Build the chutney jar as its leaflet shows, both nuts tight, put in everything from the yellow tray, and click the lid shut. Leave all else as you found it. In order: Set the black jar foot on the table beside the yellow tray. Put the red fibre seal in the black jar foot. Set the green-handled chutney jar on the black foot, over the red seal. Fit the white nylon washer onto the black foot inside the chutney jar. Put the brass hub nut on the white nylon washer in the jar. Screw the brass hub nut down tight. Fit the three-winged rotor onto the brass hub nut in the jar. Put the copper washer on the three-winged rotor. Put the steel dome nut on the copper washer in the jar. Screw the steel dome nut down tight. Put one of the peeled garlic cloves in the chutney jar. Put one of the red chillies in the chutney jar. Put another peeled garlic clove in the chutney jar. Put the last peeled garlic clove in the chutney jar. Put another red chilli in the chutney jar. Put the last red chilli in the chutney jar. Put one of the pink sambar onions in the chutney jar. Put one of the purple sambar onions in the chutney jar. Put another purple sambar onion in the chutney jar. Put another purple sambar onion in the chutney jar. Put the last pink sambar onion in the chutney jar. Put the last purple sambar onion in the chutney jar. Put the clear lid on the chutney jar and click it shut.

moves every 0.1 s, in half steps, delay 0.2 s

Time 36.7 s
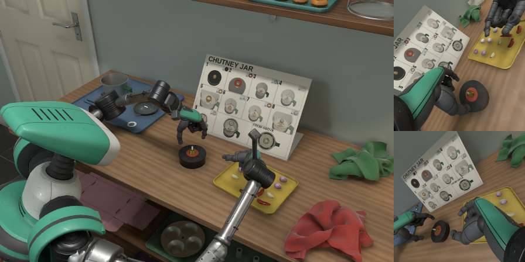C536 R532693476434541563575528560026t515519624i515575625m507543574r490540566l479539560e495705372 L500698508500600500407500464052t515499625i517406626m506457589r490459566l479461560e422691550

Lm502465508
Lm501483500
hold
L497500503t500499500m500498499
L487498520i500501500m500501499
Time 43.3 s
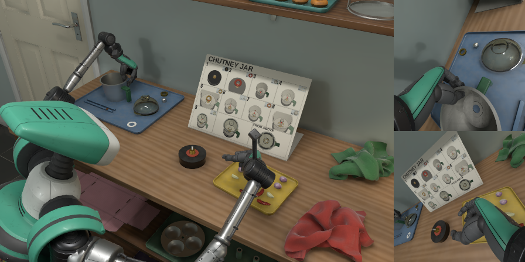C536 R532693476434541563575528560026t515519624i515575625m507543574r490540566l479539560e495705372 L426705624480598492409479465000t515460625i527450625m505448624r491460563l479461556e368696566

Lr500500497l500500498
Ll500500498
Lr500499497l500499498
hold
hold
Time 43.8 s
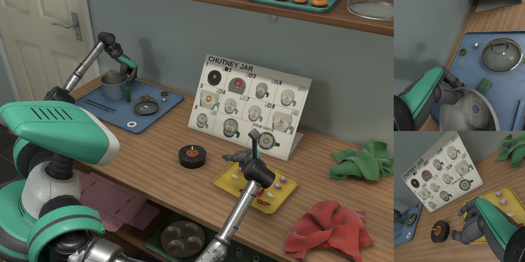C536 R532693476434541563575528560026t515519624i515575625m507543574r490540566l479539560e495705372 L426705623481598492409479465000t514460625i527451625m504448624r491460558l479460553e368696566

Li492516492r499499499l500499499
hold
L498496500
Lt507466483i494517492r500499499l500499499
hold
L500498498
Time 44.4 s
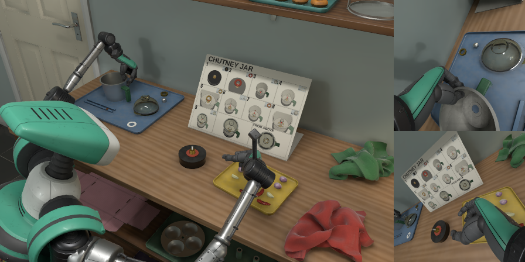C536 R532693476434541563575528560026t515519624i515575625m507543574r490540566l479539560e495705372 L426705624481598492409479465000t514460624i524450626m504448624r490459557l478459552e368696566

hold
L500494500
L500474500
L501450496
L506422489
L517402479
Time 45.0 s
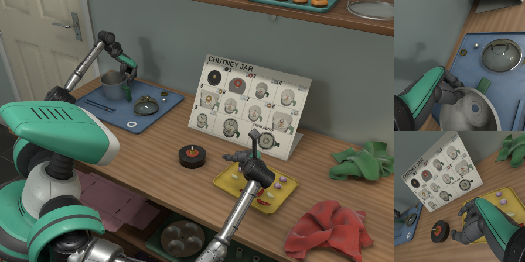C536 R532693476434541563575528560026t515519624i515575625m507543574r490540566l479539560e495705372 L426703624481598492409479465000t514459625i524449626m504448624r490458556l478458551e369695566

L536404457
Re502500500 L554422432499500504500i494519491r500499500e539464492
L570452413e528486496
L579478403499500504500e521502498
L582494397499500504500e518504500
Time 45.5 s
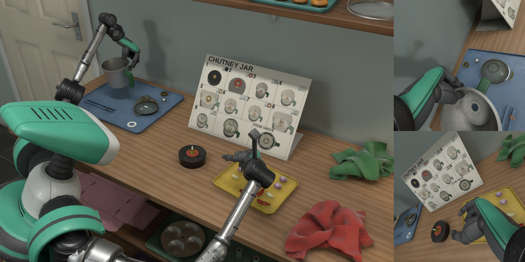C536 R532693476434541563575528560026t515519624i515575625m507543574r490540566l479539560e495705372 L435680612480598492409479465000t514459625i524449626m504448624r490457556l478458551e383685565

L582498395497500503500e528502496
L582500395497500503500e538496494
L585500394497500503500e535480491
Re500496500 L583498393497500503500e530466486
L580498395497500503500e541468480
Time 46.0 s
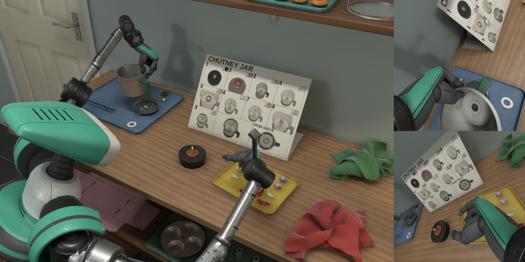C536 R532693476434541563575528560026t515519624i515575625m507543574r490540566l479539560e495705372 L458679584477597492410475465000t514460625i525450626m504448624r490457556l478458551e390684563

L582500397e550468476
L584500398498500502500e555468471
L582496395498500502500e567472464
L580498395497500503500t507466482i493520490m501514492e577478455
L582498397e579480448
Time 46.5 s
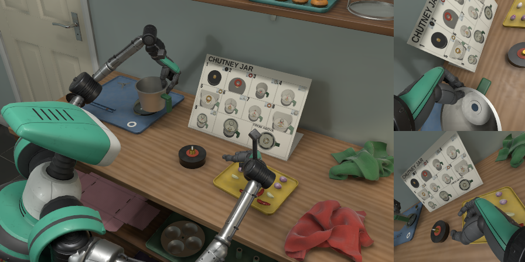C536 R532693476434541563575528560026t515519624i515575625m507543574r490540566l479539560e495705372 L480679556474596491410472465000t514460625i525450626m504448624r490457556l478458551e405675556

L584498398498498502500e575478439
L582498395498498502500
L580498397500500502500
L577502402500500502500
L569510411500500502500
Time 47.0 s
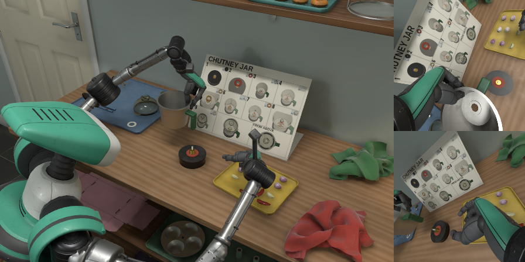C536 R532693476434541563575528560026t515519624i515575625m507543574r490540566l479539560e495705372 L503679527471595489411469465000t514460625i524450626m503448624r490457556l478458551e426669538

L545526442
L520538476
L503528497498500500500
hold
hold
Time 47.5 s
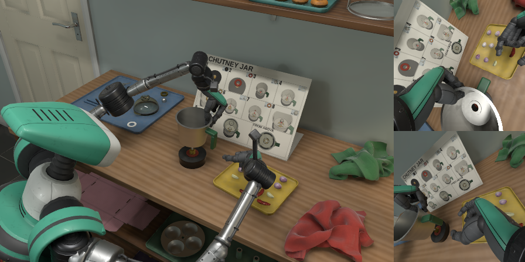C536 R532693476434541563575528560026t515519624i515575625m507543574r490540566l479539560e495705372 L515685511470595489412468465000t514460625i524449626m503448624r490457556l478458551e435671527

hold
L496508507497500497500e487502520
L493516513495500493500
L491518512495500493500
L495518505
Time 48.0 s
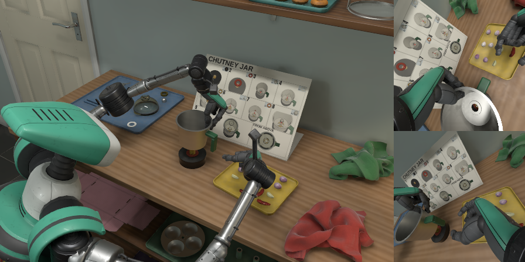C536 R532693476434540563575528560026t515519624i515575625m507543574r490540566l479539560e495705372 L515687512472595487411469466000t514460625i524450626m503448624r490457556l478458551e433672531

L498520500
L498518500
L498510500
hold
hold
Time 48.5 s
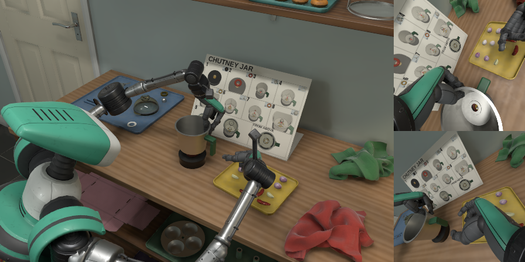C536 R532693476434541563575528560026t515519624i515575625m507543574r490540566l479539560e495705372 L514692513474596486410471467000t514460625i524450626m503448624r490457556l478458551e431675535

hold
L499498494i494521490m501514492
L498500489
L498502489m500513493
L498506491i495519491m497509496
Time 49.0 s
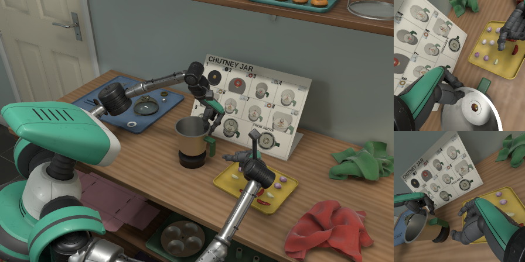C536 R532693476434541563575528560026t515519624i515575625m507543574r490540566l479539560e495705372 L514693511474596486410471467000t514460625i523450626m508448624r490457556l478458551e431676536

L497510495
L498512498i495517492m498511495
L498510500t509465482m499514492
Lt510466482i495518491
Li493518491m497513493
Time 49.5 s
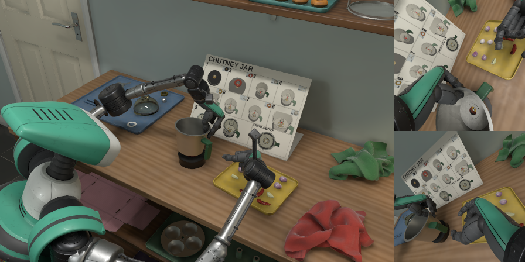C536 R532693476434541563575528560026t515519624i515575625m507543574r490540566l479539560e495705372 L514696510474596486410471467000t513460624i524452625m508447625r490457556l478458551e431677536

hold
Li495517491m500515491
L500496500i494518491m503518489
L500488500
L500478498m500515492
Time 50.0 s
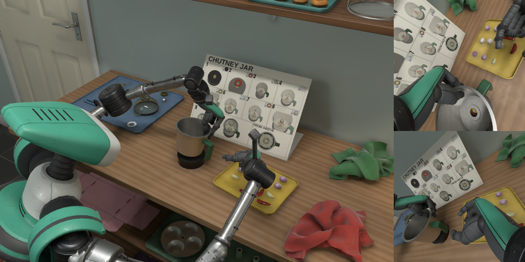C536 R532693476434541563575528560026t515519624i515575625m507543574r490540566l479539560e495705372 L514696510474595486411470467000t514459624i524450626m505447624r490457556l478458551e431677536

L498472498i494520490m499513493
L498470500
L498470500m500514492
L500472500m502516490
L500482500m500514492
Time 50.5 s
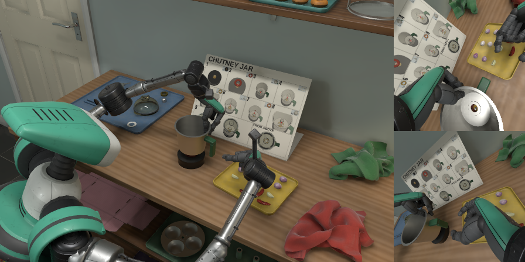C536 R532693476434541563575528560026t515519624i515575625m507543574r490540566l479539560e495705372 L514689510474596486410471467000t515459624i523449626m504448624r490457556l478458551e432674534

Lm498511494
L498498500
hold
L498500500498500500500m501515491
L494506499495500497500
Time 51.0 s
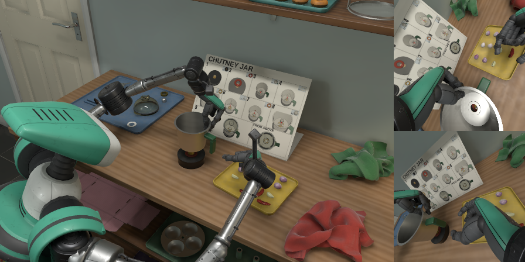C536 R532693476434541563575528560026t515519624i515575625m507543574r490540566l479539560e495705372 L514687510474596486410471467000t514459624i523449626m503448624r490457556l478458551e432673533

L490516498493500496500
L492522500m500513492
L496522499498500500500
L498512498m499512493
Lt507466482m498511494
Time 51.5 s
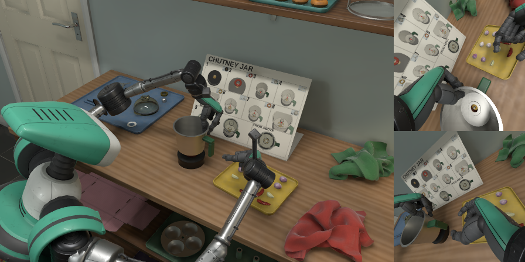C536 R532693476434541563575528560026t515519624i515575625m507543574r490540566l479539560e495705372 L513692510476596482410472468000t515460625i523449626m507448624r490457556l478458551e430677538

hold
Lm499513493
hold
L500504500
L500510500m497511494
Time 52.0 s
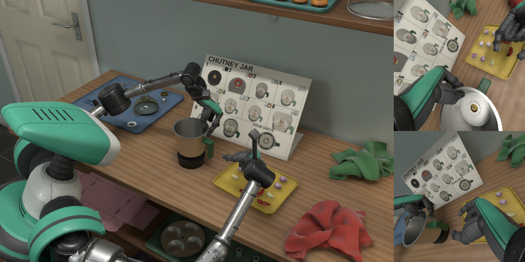C536 R532693476434541563575528560026t515519624i515575625m507543574r490540566l479539560e495705372 L513693510477596482410472468000t515460625i523450626m508448624r490457556l478458551e430677538

L498512500
L498510500i495519491m498512493e495500505
L498506500m500515492
hold
Lt508466482m499513493
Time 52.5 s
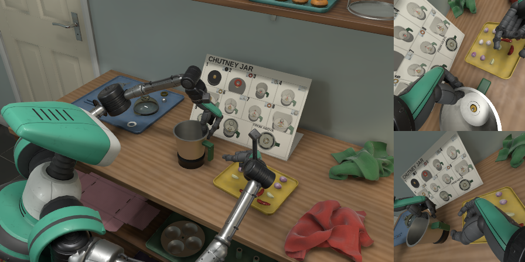C536 R532693476434541563575528560026t515519624i515575625m507543574r490540566l479539560e495705372 L513696510476596482410472468000t514459624i523449626m505447624r490457556l478458551e430678539

hold
hold
L498502500
L498508500t506473488i496515494m500511495
L500506500t502491497i499505498m500504498
